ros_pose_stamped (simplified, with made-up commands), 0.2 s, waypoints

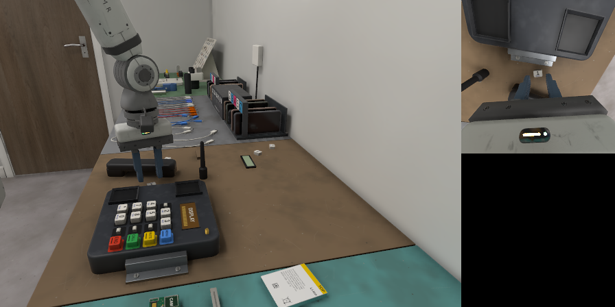R 456 101 33, 0 0 -100, -100 -2 0, 32. Base. Camera 370 -506 339, 39 83 -40, 90 -43 0
pose: {position: {x: 0.4557, y: 0.1013, z: 0.0329}, orientation: {x: -0.715, y: 0.699, z: -0.001, w: 0.001}}
gripper: {position: 0.0319}
base: {forward: 0.0000, left: 0.0000, turn_left: 0.000}

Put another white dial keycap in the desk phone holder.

pose: {position: {x: 0.4562, y: 0.1006, z: 0.0210}, orientation: {x: -0.710, y: 0.704, z: -0.002, w: 0.001}}
base: {forward: 0.0001, left: 0.0000, turn_left: 0.000}
